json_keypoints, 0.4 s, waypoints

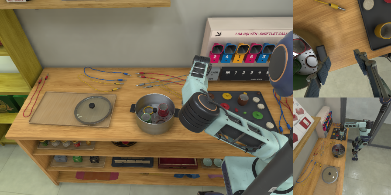R 411 254 158, 1 1 -100, -9 -100 -1, 66. Base. Camera -319 443 1006, 68 4 -73, 3 -100 -3
{"arm": {"points": [410.2, 252.7, 277.6, 415.5, 296.9, 158.2, 407.5, 211.5, 157.1]}, "base": [0.0, 0.0, 0.000]}

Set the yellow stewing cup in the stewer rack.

{"arm": {"points": [416.2, 99.8, 241.1, 409.6, 141.9, 121.0, 424.3, 57.5, 121.1]}}
